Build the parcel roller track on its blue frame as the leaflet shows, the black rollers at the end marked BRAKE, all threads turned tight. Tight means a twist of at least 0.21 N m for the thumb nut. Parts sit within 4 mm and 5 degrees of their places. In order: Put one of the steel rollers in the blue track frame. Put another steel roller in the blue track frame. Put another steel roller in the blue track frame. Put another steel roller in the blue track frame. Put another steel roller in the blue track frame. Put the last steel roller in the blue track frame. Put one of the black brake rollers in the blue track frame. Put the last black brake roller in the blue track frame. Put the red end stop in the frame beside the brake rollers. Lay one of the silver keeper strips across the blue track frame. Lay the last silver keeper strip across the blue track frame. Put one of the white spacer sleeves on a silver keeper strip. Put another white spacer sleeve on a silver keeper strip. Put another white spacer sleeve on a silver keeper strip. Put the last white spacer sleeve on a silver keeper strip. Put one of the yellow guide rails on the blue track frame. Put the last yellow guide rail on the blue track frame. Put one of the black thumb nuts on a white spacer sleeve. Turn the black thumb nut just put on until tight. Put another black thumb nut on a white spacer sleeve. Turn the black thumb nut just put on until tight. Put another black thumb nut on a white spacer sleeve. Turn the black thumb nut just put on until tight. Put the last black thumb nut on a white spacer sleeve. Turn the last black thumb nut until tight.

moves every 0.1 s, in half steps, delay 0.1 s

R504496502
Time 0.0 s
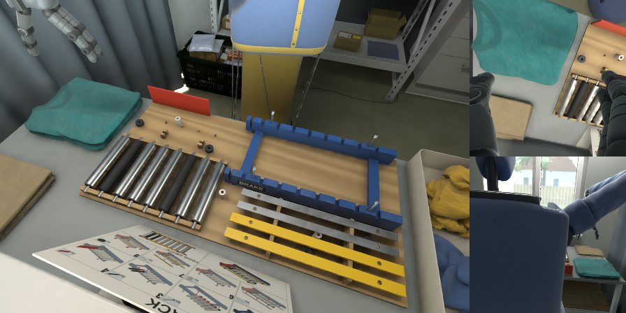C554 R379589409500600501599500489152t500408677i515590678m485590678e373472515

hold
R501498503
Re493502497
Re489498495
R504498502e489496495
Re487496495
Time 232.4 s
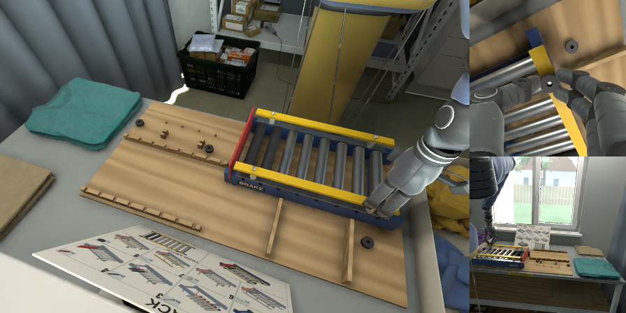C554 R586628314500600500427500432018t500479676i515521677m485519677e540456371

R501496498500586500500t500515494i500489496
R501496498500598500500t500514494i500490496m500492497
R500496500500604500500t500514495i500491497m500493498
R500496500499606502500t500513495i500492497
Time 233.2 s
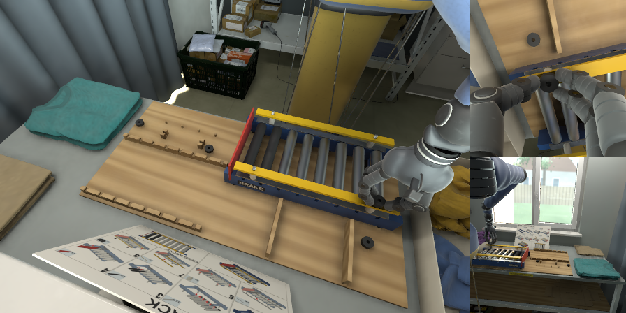C554 R586628313500600500432500573019t500478676i515520677m485519677e518476371

R499496502500600500500m500495498
R500496504500600500500i500494498e476546501
R500496504500600500500
R500496504500602500500t500512496e482544501
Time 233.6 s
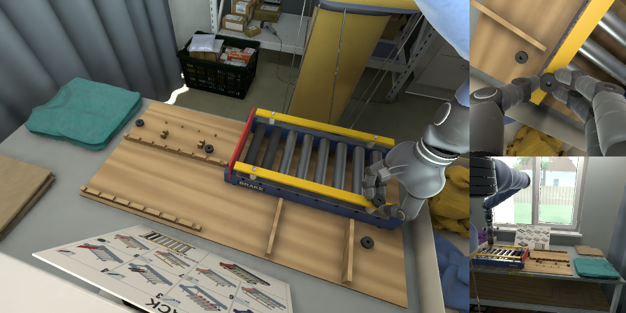C554 R585628313500600500502500600019t500478676i515520677m485519677e511486371

R500496504500602500500t500511496i500495498m500496498
R502496505500600500500
R502496505500598500500e486544503
R502496505500596500500t500511496m500495498
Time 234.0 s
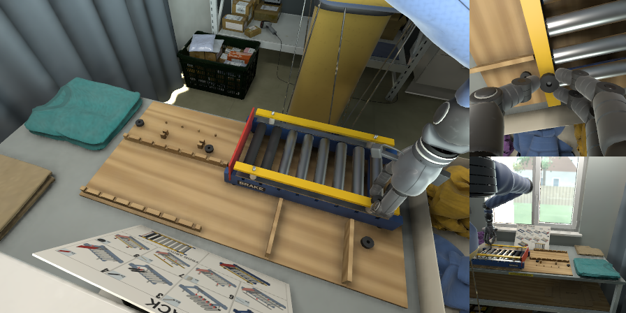C554 R585628313500600500564500576019t500478676i515520677m485520677e508493372

R504496506500596500500i500494498m500494498e490540502
R504496506500596500500t500512496i500492498m500493498
R504496506500596500500e493536501
R507496505501596498500
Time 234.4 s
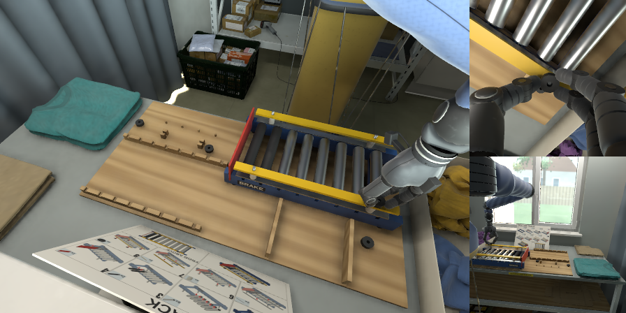C554 R585628314499600500600501503019t500479676i515520677m485520677e504503373

R507496505501596498500e495536502
R507496505500596500500t500510496i500493498e500532500
R507496503500596500500e499534502
R507496503500596500500t500508497i500494498m500494498e496536505
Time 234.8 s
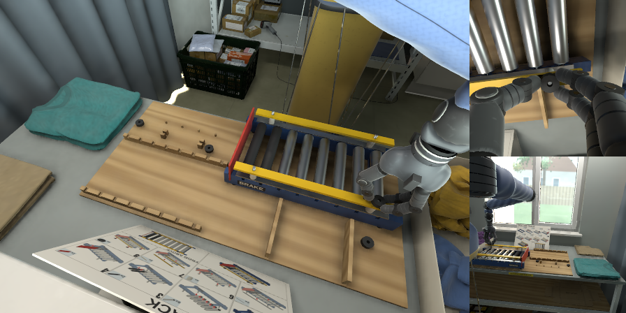C554 R585628314500600500582500442019t500479676i515520678m485520677e503508374

R506496502500596500500e498536504
R506496500500594500500t500506498i500496499m500496499e502518501
R506498500498590499500t500502500i500499500m500499500e509476493
R506496500498578499500t500499500i500501500m500501500e513448490
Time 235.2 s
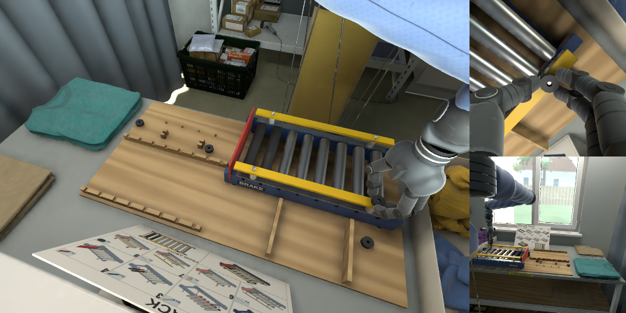C554 R585628314500600500514500401020t500478677i515521678m485520677e502512374

R504496502500544500500t500498500i500503500m500503500e512462492
Rt500497499i500504500m500504500
R502498501500502500500
hold
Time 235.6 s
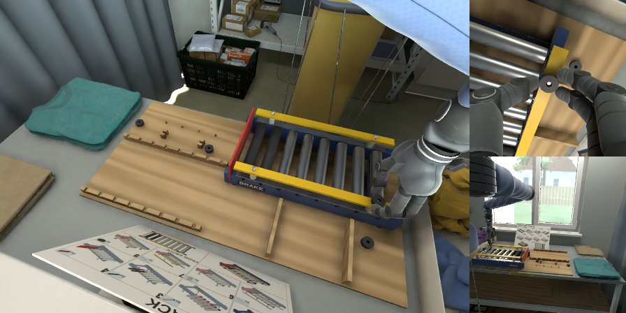C554 R586628314500600500494500400026t500475676i515524678m485523678e504506373

Rt500498500i500501500m500501500
Ri500501500m500501500
hold
R502498501500478500500m500501500
R499496502500444500500
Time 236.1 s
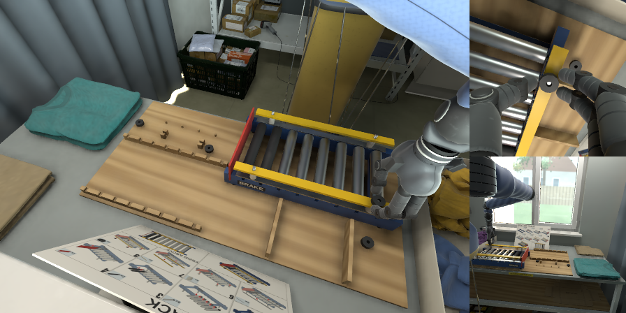C554 R586628314500600500496500400030t500473676i515525678m485525678e504506373

R499496502499420502500e506474496
R502496501499410502500
R500496500500406500500e518464494
R500496500502404501500
